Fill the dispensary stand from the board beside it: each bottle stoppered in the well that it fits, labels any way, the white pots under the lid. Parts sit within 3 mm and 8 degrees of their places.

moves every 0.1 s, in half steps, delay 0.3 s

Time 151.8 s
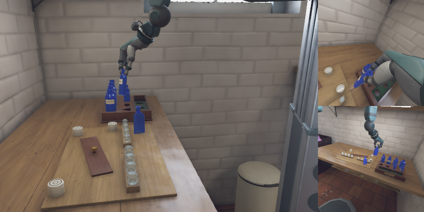C517 R466539492476595479434500575005t515532625i515561626m507544572e509403480

R508506566493530519500
R507510569493528519500
R505520572495524515500
R504530571498518508500
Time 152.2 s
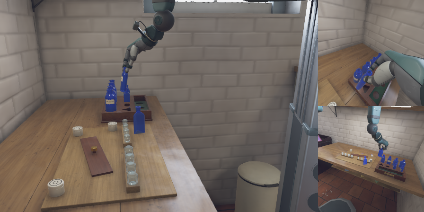C517 R466539506457588479457500590005t515532625i515561626m507544572e511407488

R501542563501508497500
R498550550504498488500
R495548534505492485500
R495540519506488482500
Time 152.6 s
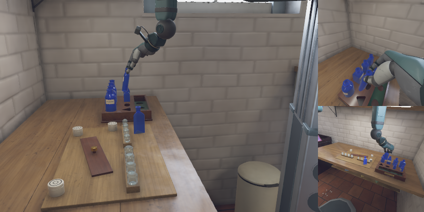C517 R466543521445582485474500597005t515532625i515561626m507544572e514414495

R499528510504490488500
R500516504503494493500
R499506503502496496500
R500500500
